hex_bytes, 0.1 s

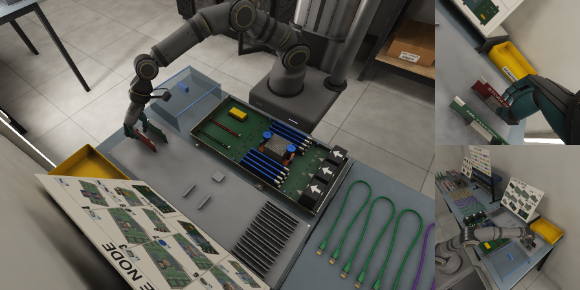R -285 628 504, 0 100 0, -63 0 -78, 19, tips 13 23 105, 18 55 105, 3 55 105. Base. Camera 684, -4 81 58, 100 5 0

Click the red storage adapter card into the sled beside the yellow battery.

7FE80182E800800800C45800800800800800800800800800800800800
